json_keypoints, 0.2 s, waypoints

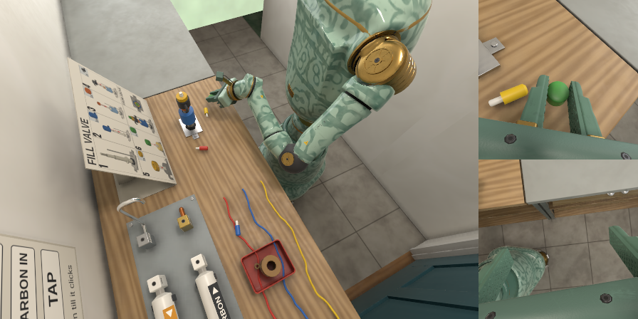R 305 -379 293, 42 10 -90, 30 -95 4, 110. L 459 -72 46, 64 -50 -58, -62 -79 1, 23. Base. Camera 497 585 725, -11 -46 -88, -97 22 1
{"right": {"points": [254.1, -390.7, 401.5, 285.6, -317.0, 291.1, 324.4, -441.0, 295.8]}, "left": {"points": [382.6, -11.5, 116.1, 446.0, -89.0, 46.5, 472.4, -55.2, 46.1]}, "base": [0.0, 0.0, 0.000]}

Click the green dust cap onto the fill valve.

{"right": {"points": [254.5, -390.3, 401.5, 286.0, -316.6, 291.1, 324.7, -440.6, 295.9]}, "left": {"points": [395.7, 17.2, 151.7, 462.7, -55.9, 82.0, 482.7, -29.8, 81.7]}, "base": [0.1, 0.0, 0.000]}
